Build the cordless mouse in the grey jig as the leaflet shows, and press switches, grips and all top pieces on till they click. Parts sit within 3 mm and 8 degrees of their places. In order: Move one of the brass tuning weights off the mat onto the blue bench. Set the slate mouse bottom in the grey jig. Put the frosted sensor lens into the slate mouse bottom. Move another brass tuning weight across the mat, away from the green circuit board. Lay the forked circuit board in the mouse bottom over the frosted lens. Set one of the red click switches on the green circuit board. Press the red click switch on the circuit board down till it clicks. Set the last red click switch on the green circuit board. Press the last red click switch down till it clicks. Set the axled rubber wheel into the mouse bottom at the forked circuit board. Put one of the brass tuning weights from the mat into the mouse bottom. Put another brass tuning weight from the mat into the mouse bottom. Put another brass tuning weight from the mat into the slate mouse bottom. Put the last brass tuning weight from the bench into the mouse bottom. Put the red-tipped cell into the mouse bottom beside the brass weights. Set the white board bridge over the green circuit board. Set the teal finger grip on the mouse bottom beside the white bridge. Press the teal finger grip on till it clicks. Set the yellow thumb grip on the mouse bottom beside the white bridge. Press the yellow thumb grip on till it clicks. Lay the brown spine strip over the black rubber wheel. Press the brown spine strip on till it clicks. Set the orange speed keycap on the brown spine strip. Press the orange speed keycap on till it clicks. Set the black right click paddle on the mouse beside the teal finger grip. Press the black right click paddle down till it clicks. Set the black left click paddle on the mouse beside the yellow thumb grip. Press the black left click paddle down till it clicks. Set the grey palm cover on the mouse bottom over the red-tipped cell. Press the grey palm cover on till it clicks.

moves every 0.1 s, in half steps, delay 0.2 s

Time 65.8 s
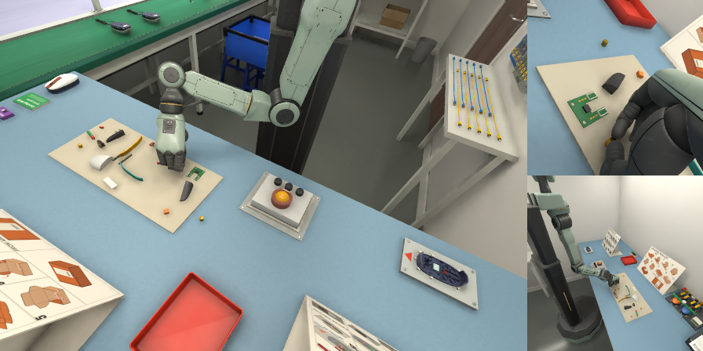C550 R451649385500600500500500400000t522544629i525569631m508552590r487548580e529611421

Rt500503498i500497498m500500497r500500498
Rm500500496r500500496
Rt501504498i501496499
R500500500m500500496r500500496
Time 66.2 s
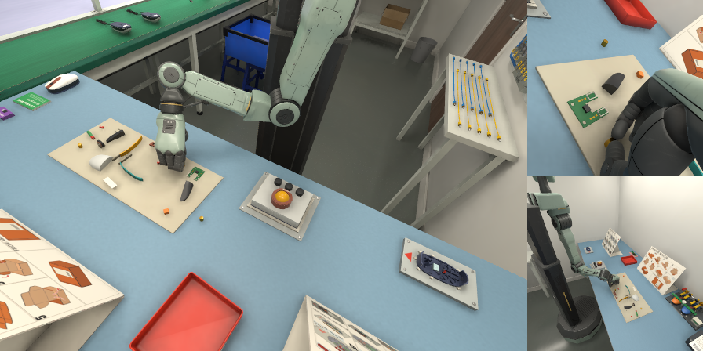C550 R451649385500600500500500400000t522544629i525567630m508552588r487548578e529611421

R500496500m500500496r500500497
R500488500m500500496r500500497
R500478500t500503498i500498498m500500496r500501497
R500466500t500502499m500501498
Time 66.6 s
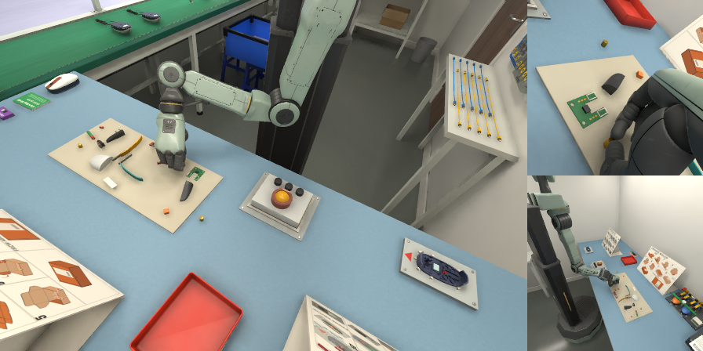C550 R451648385500600500500500400000t522544629i525567631m508552583r487549574e529611421

R500462500r500501500
R500476500i500498499m500500501
R500492500m500500502
hold
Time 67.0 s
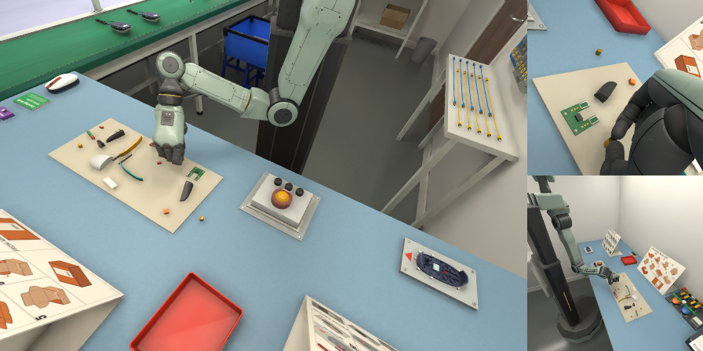C550 R451641385500600500500500400000t522544629i525567631m508553580r487550572e527611421

hold
R490494480497500499500
R477488457496502500500
R462494431491502499500
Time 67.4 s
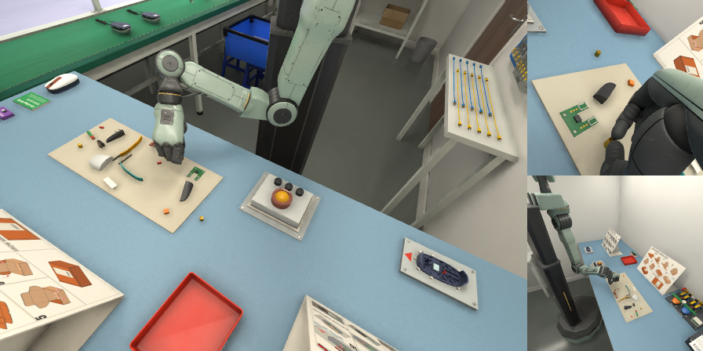C550 R451641385500600500500500400000t522544629i525567631m508553582r487550572e527611421

R455508419489502498500
R468524440
R485532472496500501500
R496522491t500503499i500497499r500500501
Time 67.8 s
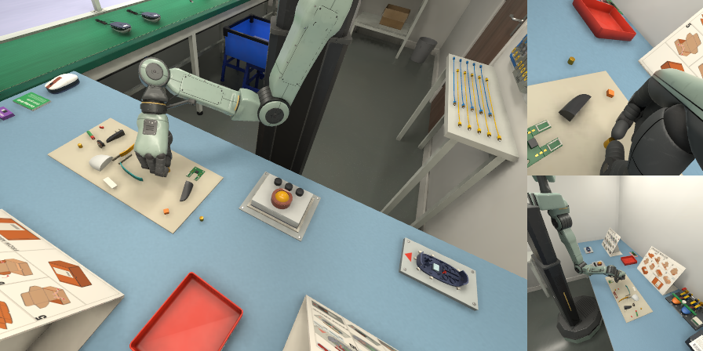C550 R444640371501600495499495400000t522544629i525567631m508553582r487550572e519609418

Rm500500499r499500500
Rr500500499
Rt500502499r500500499
R500502500m500500501r500500501
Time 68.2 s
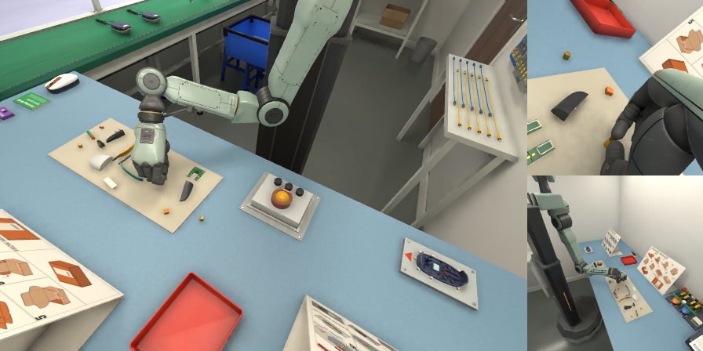C550 R442645367501600493499493400000t522544629i525567631m508553581r486550572e518609417

R500510500
R501518502497500499500
R501516502
R500510500
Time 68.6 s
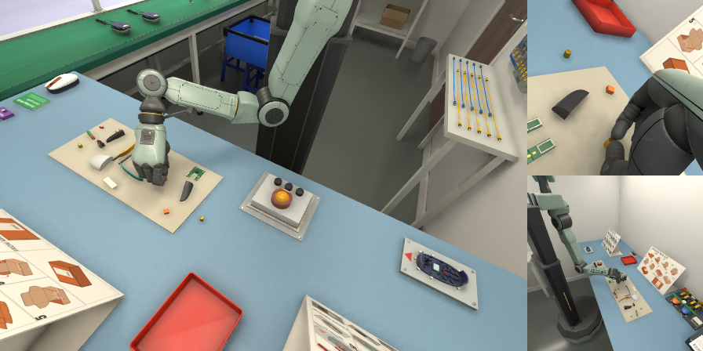C550 R442646367501600493499493400000t522544629i525567631m508553582r486550573e519609417

R500506500
hold
hold
hold
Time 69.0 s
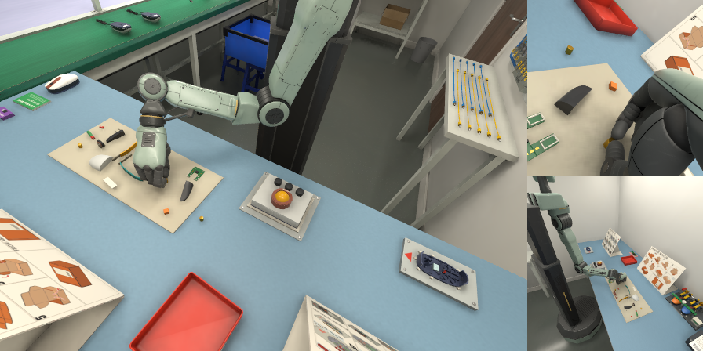C550 R442648367501600492499492400000t522544629i525567631m508553582r486550573e519609417

Rt500501499i500499499
Rt499500500i500499500
Rt500499500i500501500
hold
Rt501498500i500502500
Rt500496500i499505500m500500503r500499503
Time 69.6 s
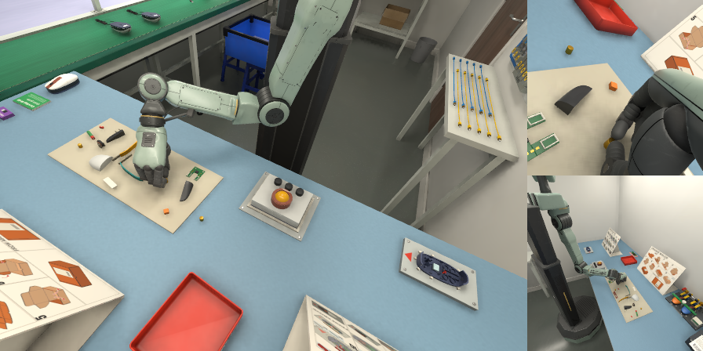C550 R442648367501600492499492400000t522543629i525567631m508553582r486550573e519609417

Rt500498500r500499505
Rr500499505
Rm500500503
Rr500500502
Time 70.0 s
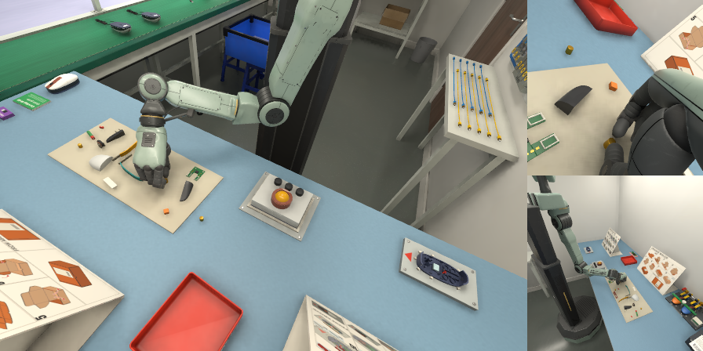C550 R442648367501600492499492400002t522541629i524570631m508553584r486549575e519609417

Rm500500503
R500496500m500500502
R500484500m500500502
R500472500
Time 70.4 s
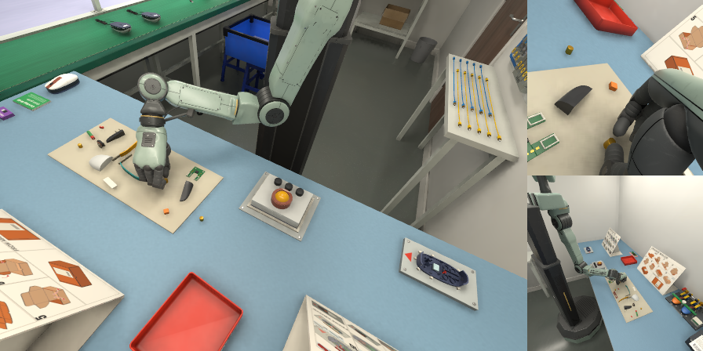C550 R442648367501600492499492400003t522540629i524573631m508553588r486549579e519609417

R500474500
hold
hold
hold
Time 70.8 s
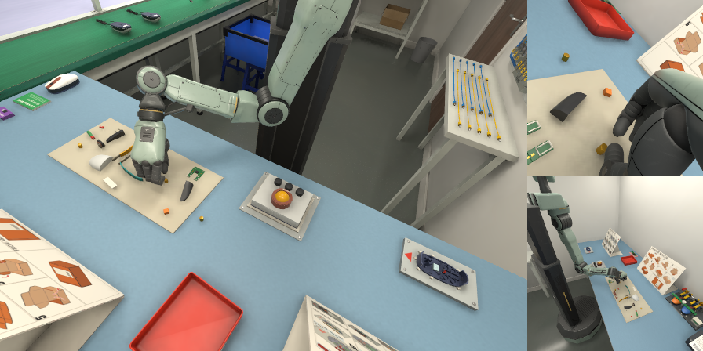C550 R442643367501600492499492400003t522540629i524573631m508553589r486549579e518609417

R507492502500516500500t500497500i500503500
R513486506502534499500t500493500i499506499
R523488510503554501500t500490501i499509499
R529492514503568501500t501489501i499510499
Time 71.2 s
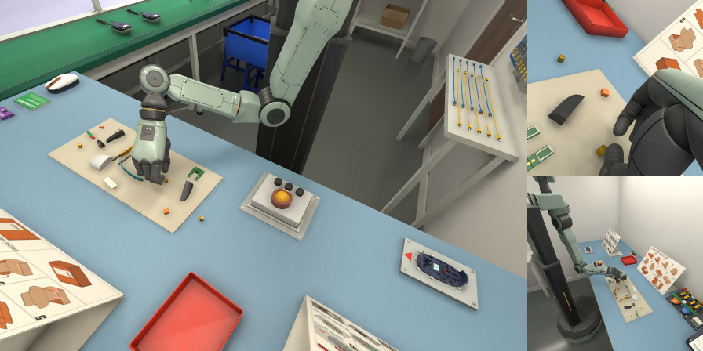C550 R442643368501600492494492400004t522540629i524573631m508553589r486549580e520609418

R529494514502572499500t500490500i499510500
R527496513502572499500
R524498512504566499500
R524500512504562499500
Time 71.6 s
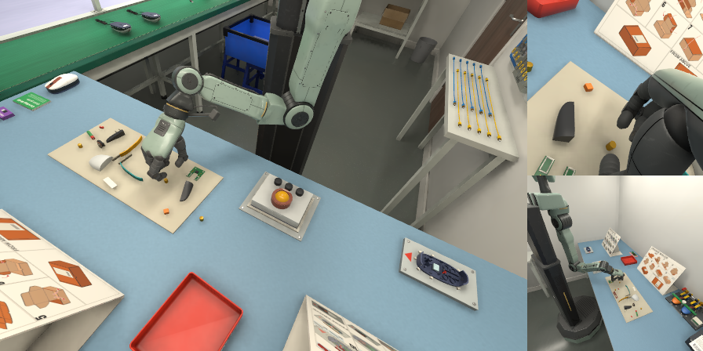C550 R447641370498600494449494414022t522527630i523585630m508553589r486549580e539612421

R524500512502560499500
R523500510502558499500
R521502509502556499500
R521502511502556499500
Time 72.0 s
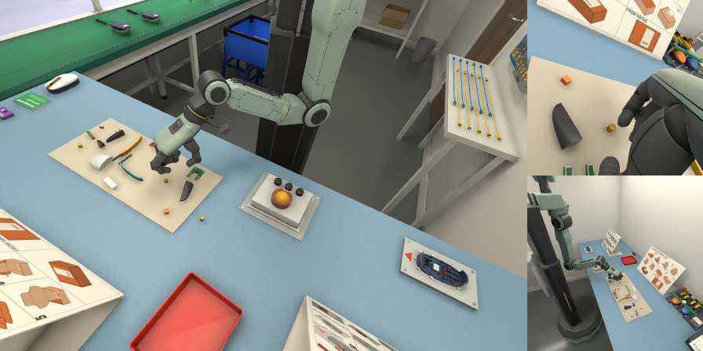C550 R453640374497600497412496453027t522524629i522588630m508553589r486549580e553612425

R521502511501558497500
R521502511501558497500
R521506511501562497500
R524508512500566496500
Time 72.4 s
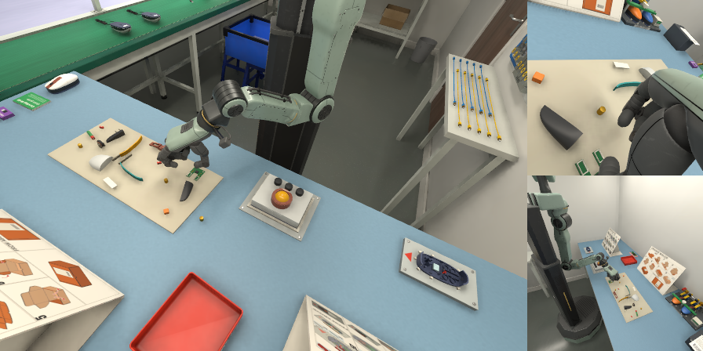C550 R458641376498600499400498495027t522524629i522588630m508553589r486549580e556611430

R521508511500558496500
R516512509501544497500
R510510505501526497500
R503506503501510497500
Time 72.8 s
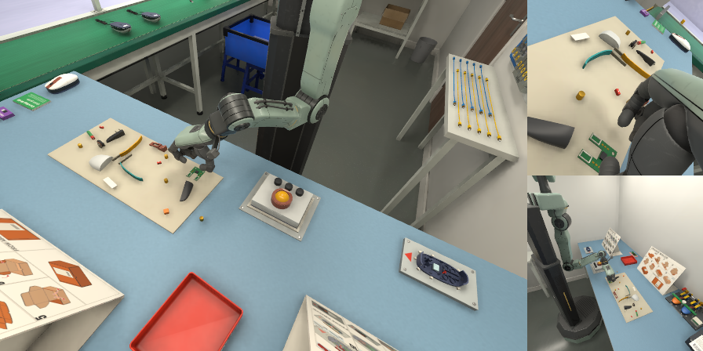C550 R463642379498600499408499539027t522524629i522588630m508553589r486549580e552612429

R500502500
hold
hold
R500510500
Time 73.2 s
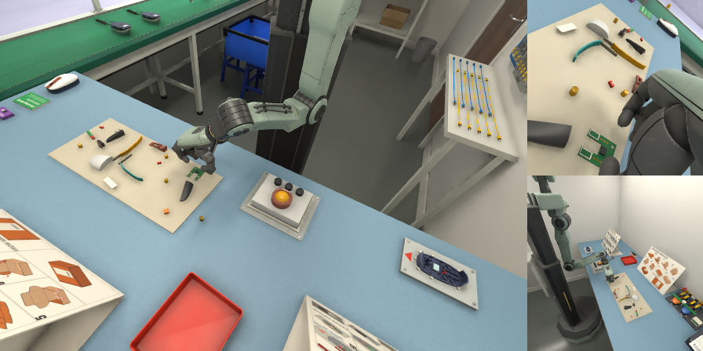C550 R464643380499600500412499547027t522524629i522588630m508553589r486549580e550612428

R500526500
R500532500
R500528500
R500522500
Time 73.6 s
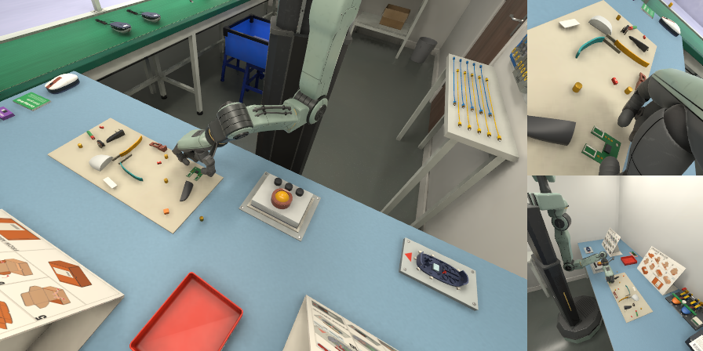C550 R464647379500600500411500546027t522524629i522588630m508553589r486549580e551612428

R500518500
R500510500
hold
hold
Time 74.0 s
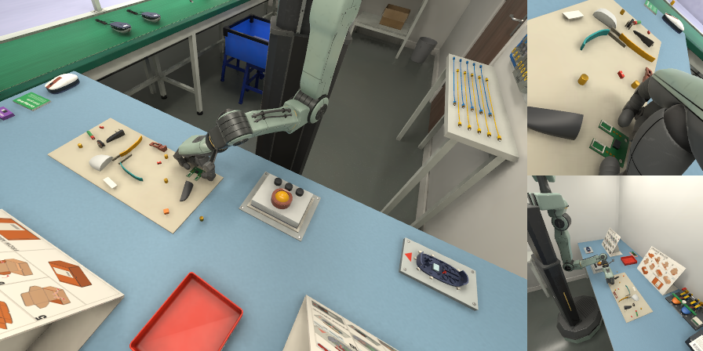C550 R463651379499600500411500546027t522524629i522588630m508553589r486549580e552612429

Rt500502500i500499501
Rt500505500i500496501
hold
Rt500504500i500495501
Rt500503500i500495500
R504506499i500495500
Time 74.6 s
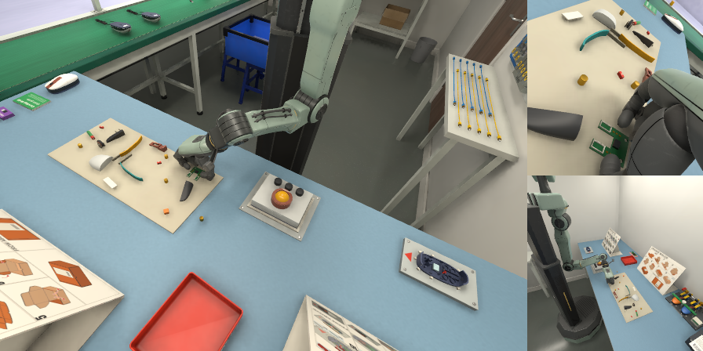C550 R463651380499600500411499547022t522528629i522587630m508553589r486549580e552612429

Rt500502500i500495500
Rt500498499i500498499
Rt501501499i501496499m500500497r500500497
Rm500500496
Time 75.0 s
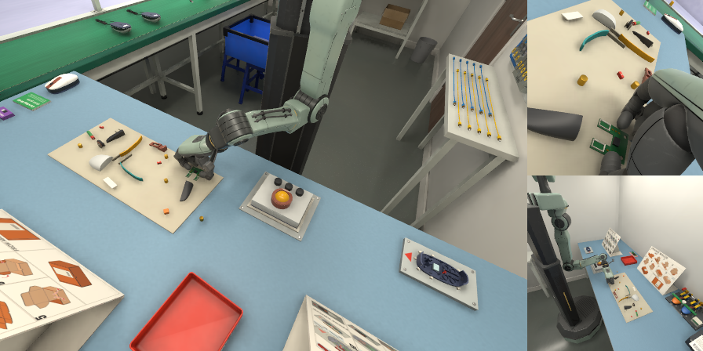C550 R463651380499600500412499547019t522530629i522584630m508553589r486549580e552612429

Rr500500496
R502500499t500503499i500496500m500500496r500500497
R502494499m500500496r500500497
R502486499m500500496r500501497
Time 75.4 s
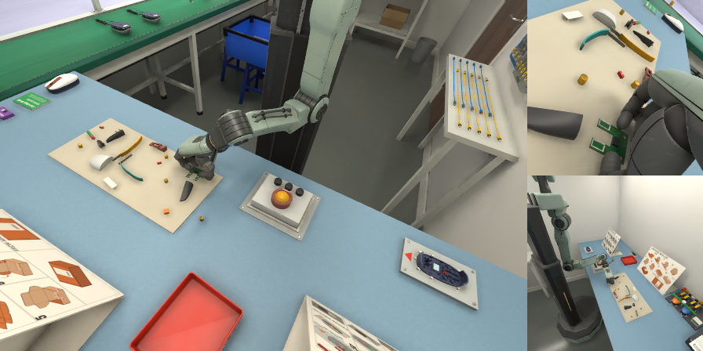C550 R463651380499600500411499546019t523529629i523583630m508553585r486549576e552612429

R500476500t500504499i501496499m500500496r500501497
R500466500
R500464500m500501497r500501497
R500476500
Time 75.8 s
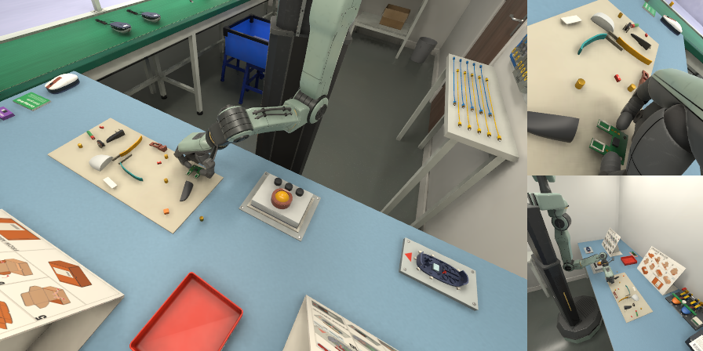C550 R464647379499600500411500546019t522529629i523583631m508553580r486550572e551612429

hold
hold
R499496498
R505478492499496498500
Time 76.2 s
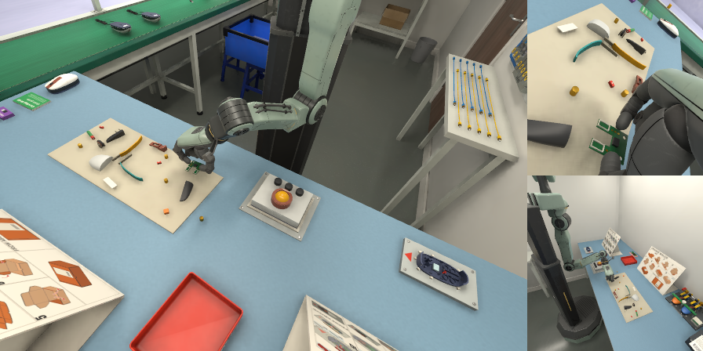C550 R464643380499600500411500546020t522529629i523583631m508554578r486551569e550612428

R517456483499490498500
R542446464500478496500
R566446449502468493500
R578456442503458492500
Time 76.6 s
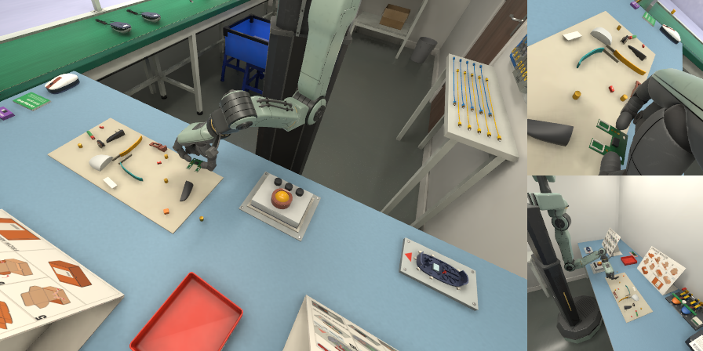C550 R467636377500600500409501541020t522529629i523583631m508554578r486551569e549612427

R582468440505454492500
R586476441505450492500
R587480443506448493500
R586484445506446493500
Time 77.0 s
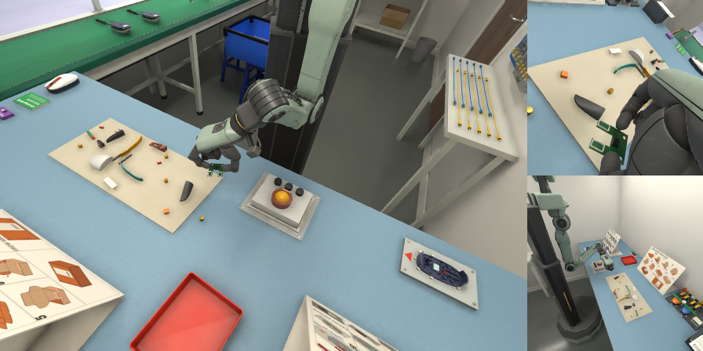C550 R484627364504600504401504511020t522529629i523583631m508554578r486551569e548612428

R585488448503444492500
R586490450503442492500
R586492451503440492500
R584492452502440493500
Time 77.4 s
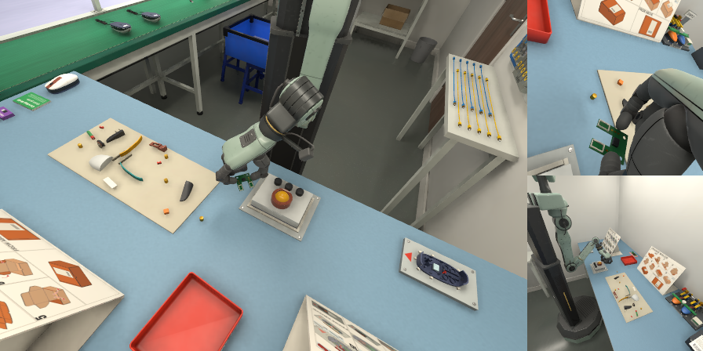C550 R503624353505599511405508470020t522529629i523583631m508554578r486551569e547612429

R585494454502440493500
R584496457502440493500
R584498457500438494500
R585498458499436492500
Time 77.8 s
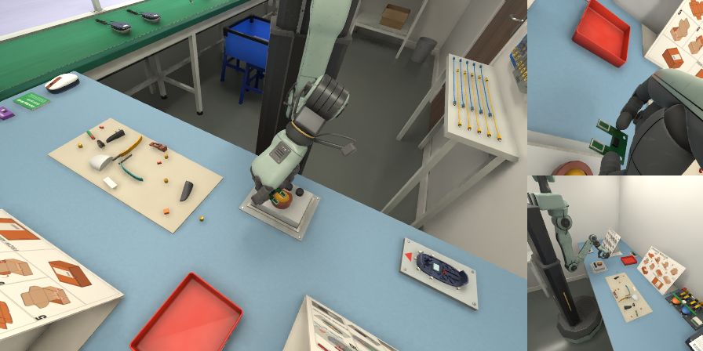C550 R522622343502599515428512431020t522529629i523583631m508554578r486551569e545612427

R584498461499436492500
R582500462497438493500
R582502462496438491500
R582502462496436491500
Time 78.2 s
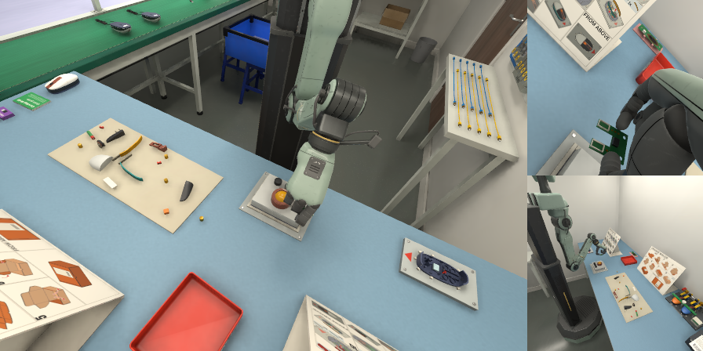C550 R540622334498599516469514406020t522529629i523583631m508554578r486551569e545612424

R581502464496434491500
R579502467496436491500
R579504467496436491500
R578506470496434491500
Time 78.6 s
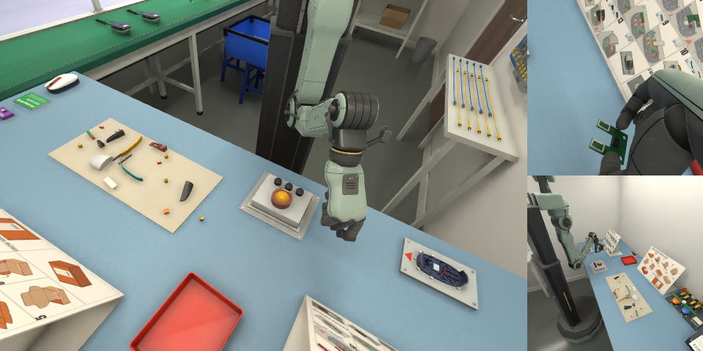C550 R558622326497599513518513402020t522529629i523583631m508554578r486551569e545612417

R578506470498434488500
R578506470498436488500
R577506472496436489500
R576508475496434489500
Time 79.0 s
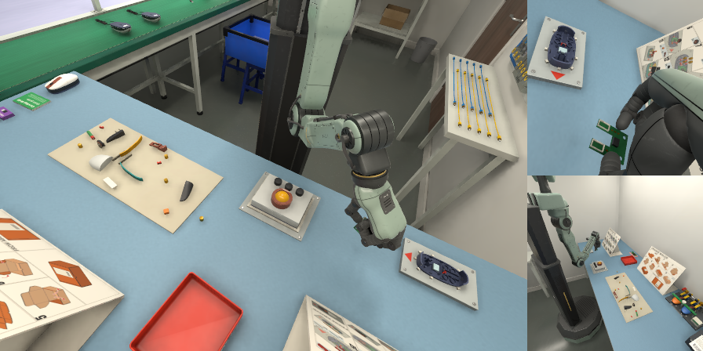C550 R573623320497599510558510419020t522529629i523583631m508554578r486551569e546611407

R576508475498434488500
R576510475499434487500
R575512477499432487500
R574512480499432487500
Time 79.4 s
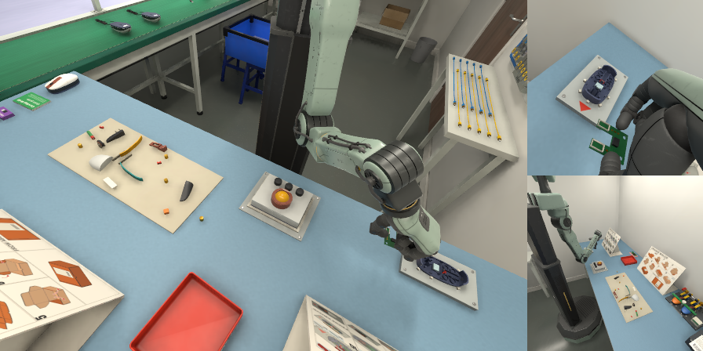C550 R593624314500600507593502463020t522529629i523583631m508554578r486551569e549608393

R572512481499434487500
R569514484499436487500
R566516487499438487500
R558518490500442489500t500503499i500495498
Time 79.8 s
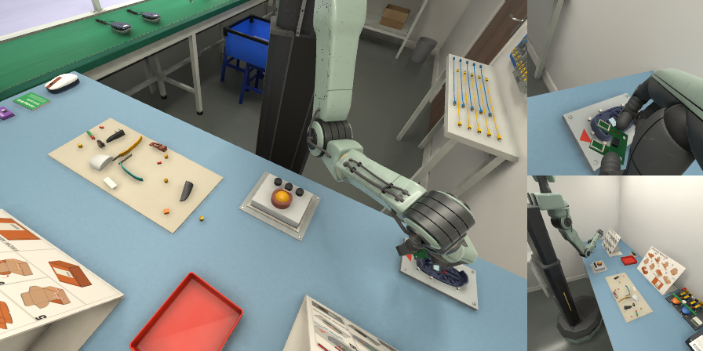C550 R609627310505600508599494513020t522529629i523583631m508554578r486551569e556601377

R550518491499448492500
R545516493500454494500
R537518496500458494500
R532520498500462494500
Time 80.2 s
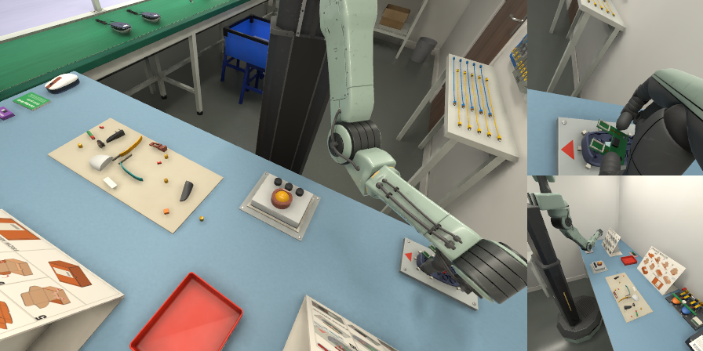C550 R621631308508599511583488554020t522529629i523583631m508554578r486551569e565591363

R530520499500466496500
R526522501500468496500
R519532504501472497500
R508534505501480497500
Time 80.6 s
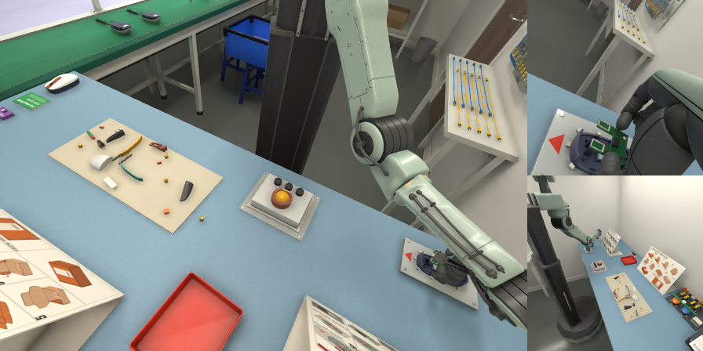C550 R629636308508599514564484575020t522529629i523583631m508554578r486551569e573580353

R504520505499490498500
R501506502
hold
hold
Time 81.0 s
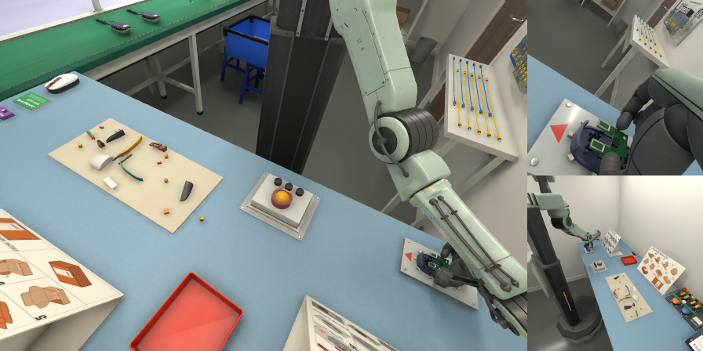C550 R631642309508598515553483583020t522529629i523583631m508554578r486551569e579571348

R500506500
R498510501
R498508501500498500500
R500504500
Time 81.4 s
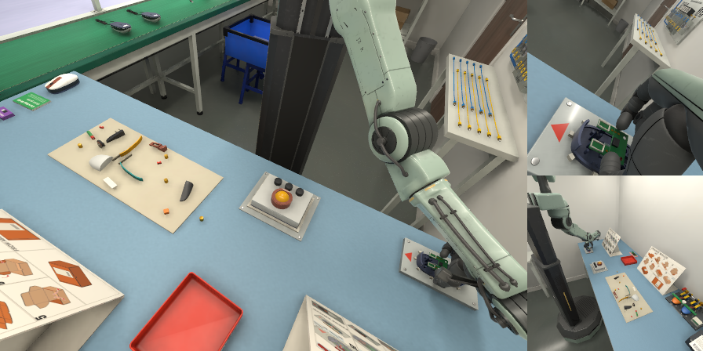C550 R631642309508599515554483583020t522529629i523583631m508554578r486551569e579572348

R503502501
R501502504498500501500
R501504504491500505500
R501504504484500508500
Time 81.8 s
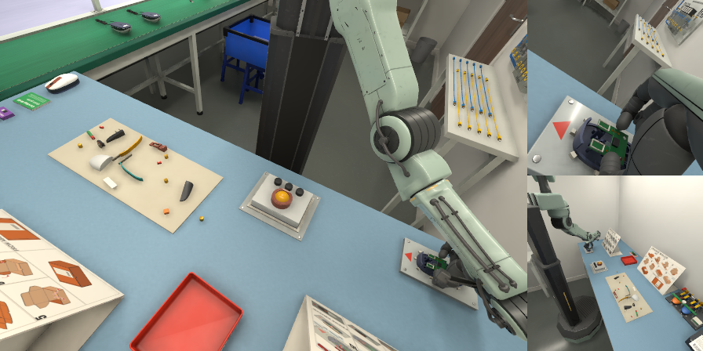C550 R631643309508599515553483583020t522529629i523583631m508554578r486551569e579571347

hold
hold
hold
hold
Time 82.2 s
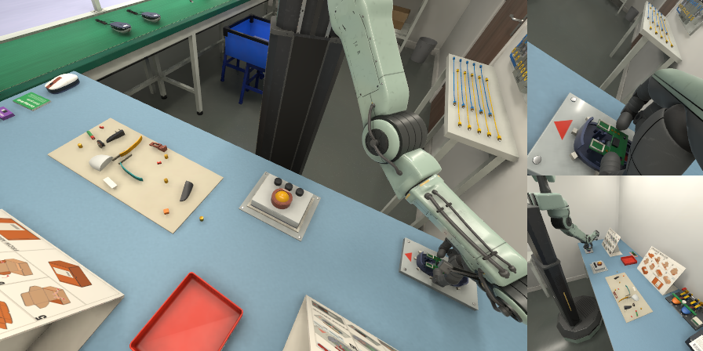C550 R631644309504600508553492584020t522529629i523583631m508554578r486551569e579577352

R500502500495500504500
R500504500490500506500
R501506502
R500506500
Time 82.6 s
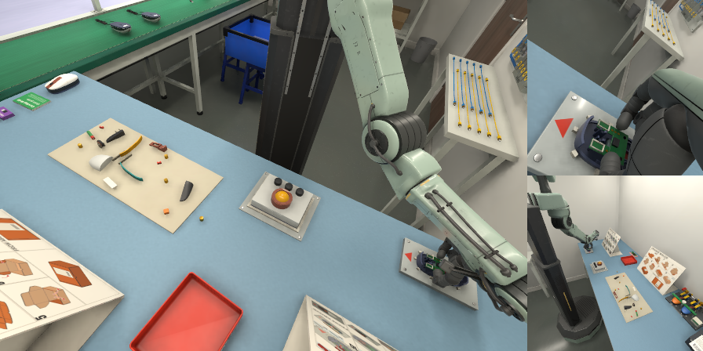C550 R631644309502600505554495584020t522529629i523583631m508554578r486551569e579577353

R499504498
R499504498
R500504500
R500504500
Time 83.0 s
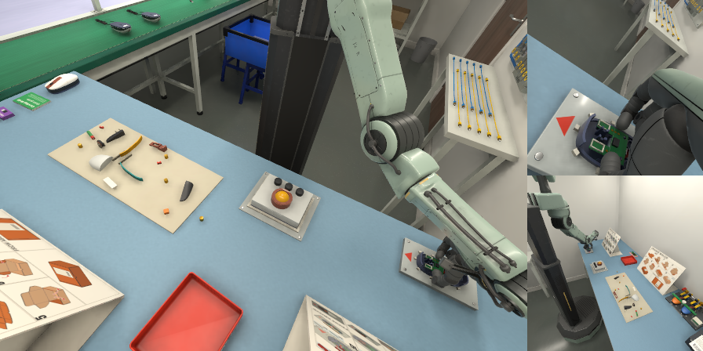C550 R631646309501600503554497584020t522529629i523583631m508554578r486551569e579579354

hold
hold
hold
Rt500502500i500497499
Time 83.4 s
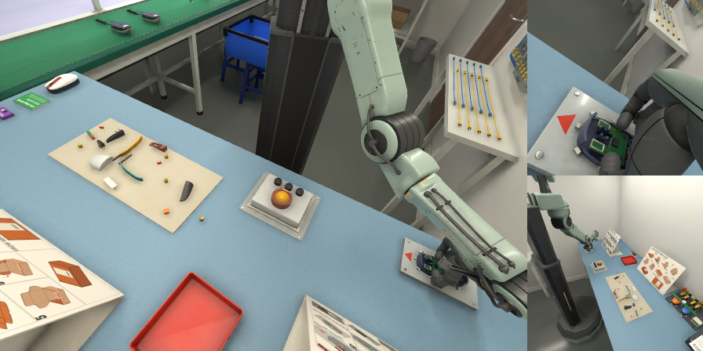C550 R631646309501600503554497584020t522529629i523583631m508554578r486551569e579578354

Rt500501500i500499500
Rt500499500i500501500
hold
Rt500498500i500502500
Rt500497500i500504500m500499505r500499504
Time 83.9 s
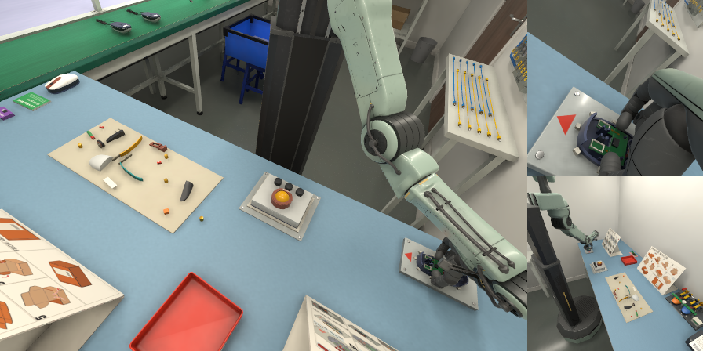C550 R631646309501600503554497584020t522529629i523583631m508554578r486551569e579578354

Rm500500507r500499506
Rm500500507r500499507
Rm500499506r500499506
Rm500499505
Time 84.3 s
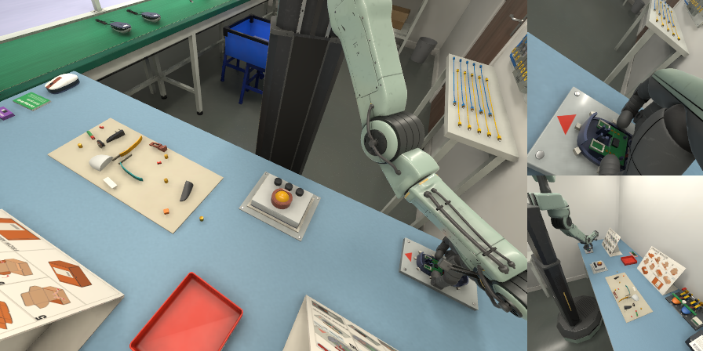C550 R631646309501600503554497584024t522526629i523587631m508553582r486550573e579578354

R500498500r500499502
R500494500
R500486500r500500501
R500476500
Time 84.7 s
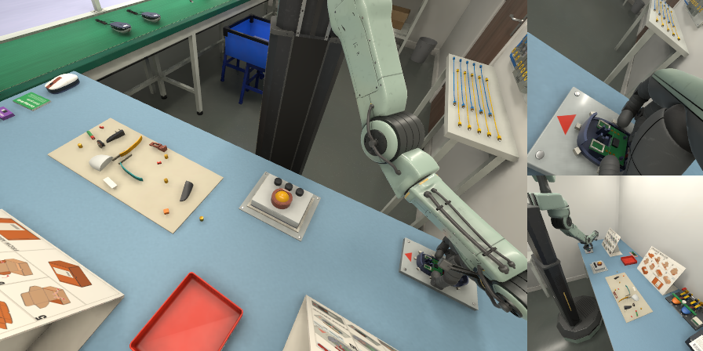C550 R631646309501600503554497584025t522526629i523587631m508552589r486548579e579578354

R500476500
hold
hold
R500500500
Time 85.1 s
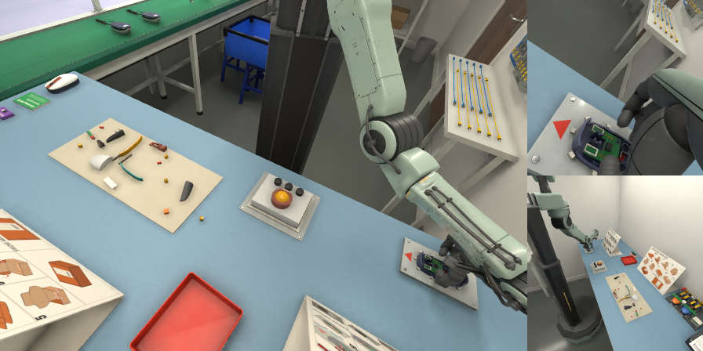C550 R631642309501600503554497584025t522526629i523587631m508552589r486548580e579579355

hold
R489496498498506501500t500504500i500496500
R469492493499516503500t500507500i500493500
R442492488498528505500t500510500i501490500
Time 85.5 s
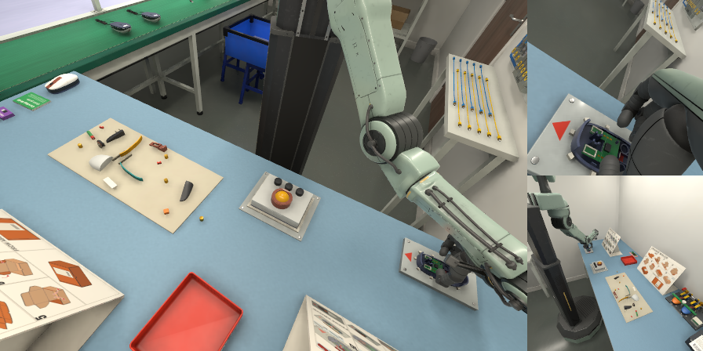C550 R631642309501600503554497584025t522526629i523587631m508552589r486548580e579579355

R416492483498538507500t500508500i501495500
R401494483498546507500i501495500
R397496484498548507500t500495499i500498499r500500499
R399498490499548509500i500499500r501500500
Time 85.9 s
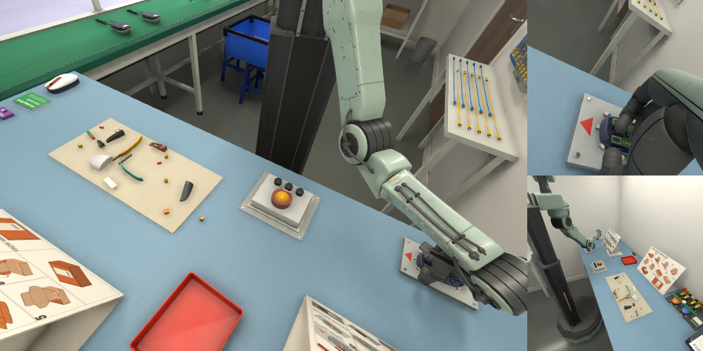C550 R616640306498600501573501569010t522536629i523578631m508552589r486548580e570587359

R398498492499548509500t500499500i500499500
R397498495498548507500
R397498499500548506500t500504500
R396498504501546508500t500500499i500499500
